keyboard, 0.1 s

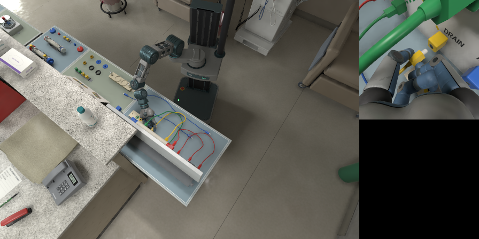R -245 1416 574, 24 65 -73, -77 58 27, 9, tips 0 -27 165, -16 0 125, 0 1 146, 23 0 95. Base. Camera 2247, -3 91 41, 100 3 0

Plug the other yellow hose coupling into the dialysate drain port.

> a1 r1 s3 l1 x9
